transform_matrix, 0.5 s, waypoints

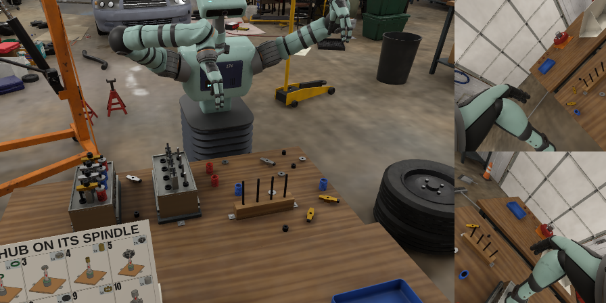R 534 -126 391, 0 0 -100, 100 0 0, 81, tips 13 -10 103, 18 89 104, 3 90 105. L 459 321 535, 0 0 -100, -100 0 0, 81, tips 13 10 103, 18 -89 104, 3 -90 105. Base. Camera 1521 -369 834, -81 23 -53, 28 96 -1
right matrix: 0.000 1.000 -0.003 0.534 1.000 0.000 -0.004 -0.126 -0.004 -0.003 -1.000 0.391; gripper: 0.081; thumb: 0.013 -0.010 0.103; index: 0.018 0.089 0.104; middle: 0.003 0.090 0.105
left matrix: 0.000 -1.000 0.001 0.459 -1.000 0.000 -0.003 0.321 0.003 -0.001 -1.000 0.535; gripper: 0.081; thumb: 0.013 0.010 0.103; index: 0.018 -0.089 0.104; middle: 0.003 -0.090 0.105
base: 0.000 0.000 0.000

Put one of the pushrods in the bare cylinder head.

right matrix: 0.000 1.000 -0.003 0.533 1.000 0.000 -0.002 -0.129 -0.002 -0.003 -1.000 0.392
left matrix: -0.001 -1.000 0.002 0.458 -1.000 0.001 0.001 0.317 -0.001 -0.002 -1.000 0.536
base: 0.015 0.029 -0.029
